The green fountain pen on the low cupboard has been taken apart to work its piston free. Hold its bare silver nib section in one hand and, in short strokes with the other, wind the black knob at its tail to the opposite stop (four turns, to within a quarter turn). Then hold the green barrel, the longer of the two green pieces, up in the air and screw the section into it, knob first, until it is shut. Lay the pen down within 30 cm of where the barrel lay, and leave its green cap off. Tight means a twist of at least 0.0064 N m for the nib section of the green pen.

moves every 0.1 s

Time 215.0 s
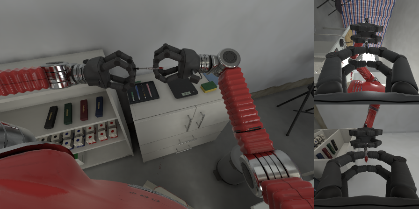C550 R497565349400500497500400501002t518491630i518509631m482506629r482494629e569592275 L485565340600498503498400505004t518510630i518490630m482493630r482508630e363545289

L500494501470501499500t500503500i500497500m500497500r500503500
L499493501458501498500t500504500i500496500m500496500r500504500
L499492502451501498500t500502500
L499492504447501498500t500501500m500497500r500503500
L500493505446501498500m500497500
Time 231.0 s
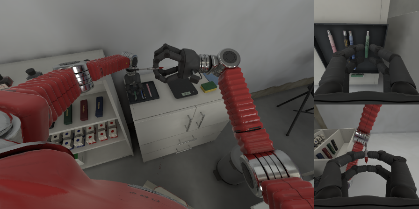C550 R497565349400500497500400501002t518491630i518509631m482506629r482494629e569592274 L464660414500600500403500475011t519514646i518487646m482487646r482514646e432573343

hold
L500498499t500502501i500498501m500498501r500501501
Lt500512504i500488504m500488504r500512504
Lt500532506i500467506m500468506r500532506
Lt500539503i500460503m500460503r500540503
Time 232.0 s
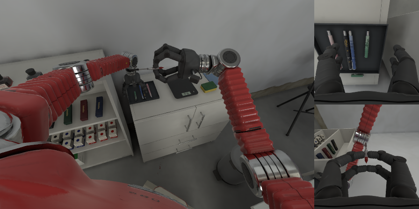C550 R497565349400500497500400501002t518491630i518509631m482506629r482494629e569592274 L464660414500600500403500475126t519572647i518427647m482428647r482572647e432573343

Rm500490494r500510494 Lt500501500
Lt500502499
Lt500495499i500503500m500503500r500497500
Lt500491500i500506500m500507500r500494500
Lt500489500i500509500m500510500r500491500
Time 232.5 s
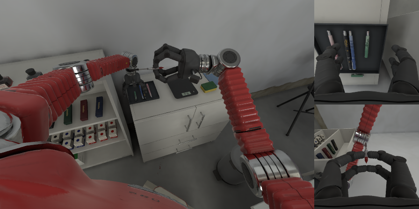C550 R497565349400500497500400501002t518491630i518509631m482506629r482494629e569592274 L464660414500600500403500475119t519566647i518431647m482432647r482568647e432573343

Lt500490500i500510500m500510500r500490500
Li500510500m500510500r500490500
Lt500495500i500510500m500510500r500490500
Lt500496500i500511500m500511500r500490500
Lt500495500i500511500m500511500r500490500
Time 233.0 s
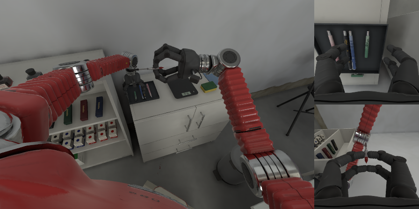C550 R497565349400500497500400501002t518491630i518509631m482506629r482494629e569592274 L464660414500600500403500475091t519555647i518448647m482448647r482552647e432573343

Lt500494499i500511498m500511498r500490499
Lt500493500i500511494m500511494r500490495
Lt500492500i500511490m500511490r500489491
Lt500492497i500510487m500510487r500490487
Lt500491493i500509489m500509489r500490488
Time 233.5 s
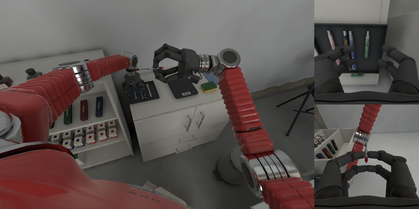C550 R497565349400500497500400501002t518491630i518509631m482506629r482494629e569592274 L464660414500600500403500475060t519543645i518467635m482467635r482534636e432573343

Lt500492490i500509494m500509494r500490493
Lt500491488i500510498m500510498r500490497
Lt500491490i500510499m500510499r500490499
Lt500491495i500511500m500511500r500490500
Lt500493499i500505500m500505500r500495500
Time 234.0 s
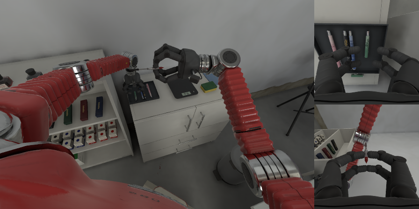C550 R497565349400500497500400501002t518491630i518509631m482506629r482494629e569592274 L464660414500600500403500475031t519528631i518481631m482481631r482520631e432573343

Lt500494500i500504500m500504500r500495500
Lt500495500i500502500
Lt500494500
Lt500494500
Lt500494500
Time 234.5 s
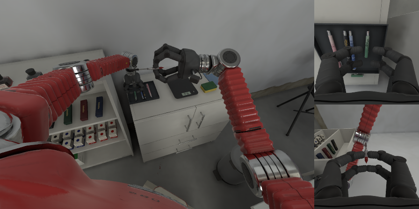C550 R497565349400500497500400501002t518491630i518509631m482506629r482494629e569592274 L464660414500600500403500475019t519519631i518484631m482484631r482516631e432573343

Lt500499499i500503499m500503499r500497499
L500499499t500500499i500501500m500501500r500499500
L500500498500501500500t500499500
L500500497i500499500m500499500r500501500
L500501496501502500500
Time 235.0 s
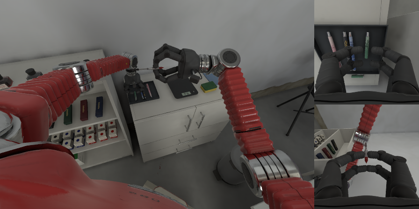C550 R497565349400500497500400501002t518491630i518509631m482506629r482494629e569592274 L465660413500600500403500476016t519516631i518485630m482485630r482515630e432573343

L500501495501502500500m500499500
L500501495500502500500
hold
hold
hold
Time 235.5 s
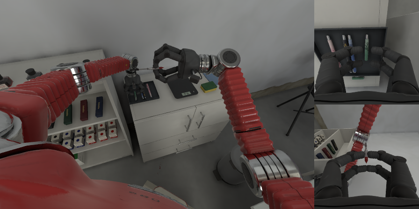C550 R497565349400500497500400501002t518491630i518509631m482506629r482494629e569592274 L465661412500600500402500479016t519516631i518484630m482484630r482516630e430573343

hold
L500503498
L501509497500501500500
L501515496
L501517496
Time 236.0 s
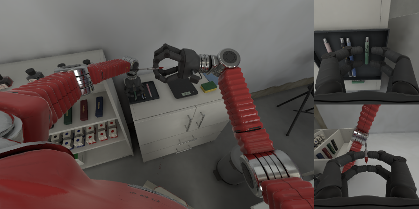C550 R497565349400500497500400501002t518491630i518509631m482506629r482494629e569592274 L465666411500600500402500479016t519516631i518484630m482484630r482516630e432575342

L500515497
L499510498
L500506499
L500503500
hold
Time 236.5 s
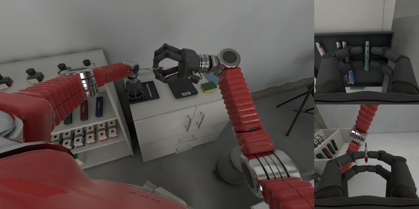C550 R497565349400500497500400501002t518491630i518509631m482506629r482494629e569592275 L465671411500600500402500479016t519516631i518484630m482484630r482516630e436577342

hold
Lm500499501
hold
hold
hold
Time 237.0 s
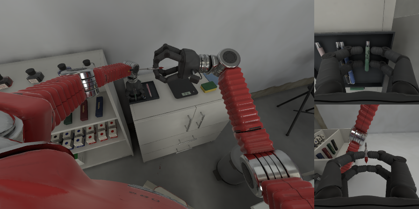C550 R497565349400500497500400501002t518491630i518509631m482506629r482494629e569592274 L465671411500600500402500479016t519516631i518484630m482484630r482516630e436578342

Lt500497500i500503500m500503500r500497500
Lt500495500i500505500m500505500r500495500
hold
L500499499t500496500i500505500m500505500r500495500
Lt500497500i500505500m500502500r500500501
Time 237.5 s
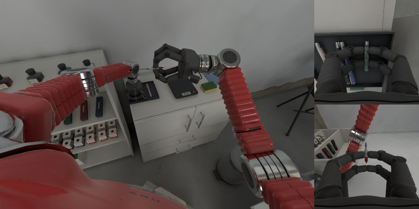C550 R497565349400500497500400501002t518491630i518509631m482506629r482494629e569592274 L465671411500600500402500479006t519511631i518489631m482489631r482511631e436578342

L500500499t500500499i500502499m500502499r500498499
Lt500498497i500505496m500506496r500494496
Lt500495496i500509494m500509494r500490494
Lm500509495
hold
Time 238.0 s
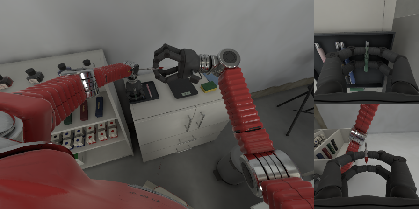C550 R497565349400500497500400501002t518491630i518509631m482506629r482494629e569592274 L465671411500600500402500479003t519510629i518491629m482490629r482510629e436578342

hold
hold
L500495499
L500489499
L503478501
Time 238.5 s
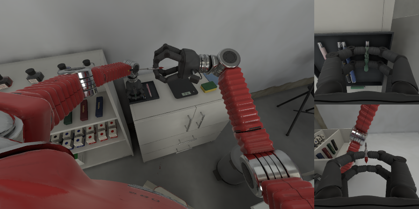C550 R497565349400500497500400501002t518491630i518509631m482506629r482494629e569592274 L465669410500600500402500479003t519510629i518491629m482490629r482510629e435577342

L507468502
L514459500500502500500
L516453496500505500500
L510453485500511500500
L501455473500517500500
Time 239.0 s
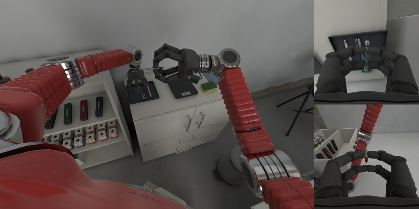C550 R497565349400500497500400501002t518491630i518509631m482506629r482494629e568592274 L471647407500600501400500491003t519510629i518491629m482490629r482510629e425569343

L495456465500521500500
L493457462499523499500
L493456461499524499500
L493456462499524500500
L493455461499524500500
